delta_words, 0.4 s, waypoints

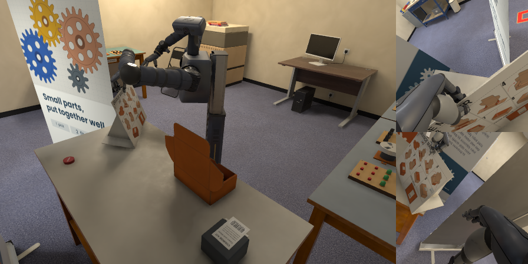R -346 476 1762, -11 99 -9, -79 -14 -60, 96, tips 15 -12 123, 21 106 124, 4 106 126, -12 107 121, -28 101 104. L -441 486 1347, 20 98 0, 98 -20 -1, 0, tips 15 -37 124, 22 -49 125, 6 -49 125, -12 -49 121, -27 -51 108. Base. Camera 1559, 1 49 87, 100 -3 0

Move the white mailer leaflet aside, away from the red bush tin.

R right 0t500500500i500499501m500499500r500499500l499503499 L left 33 down 15 away 1 tipright 6t502469485i497518491m499507497r501501499l500500500 B500500500
